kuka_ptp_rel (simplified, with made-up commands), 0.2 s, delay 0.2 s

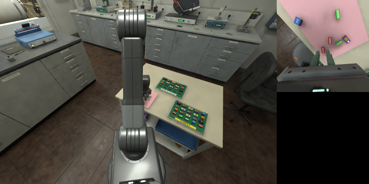R joints 5 43 112 -1 24 -28, 415 -99 55, 0 -1 -100, 41 -91 0, 22. Torso joints 408. Base. Camera -90 -7 737, 66 -6 -75, -9 -100 0

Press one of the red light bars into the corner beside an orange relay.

; hold
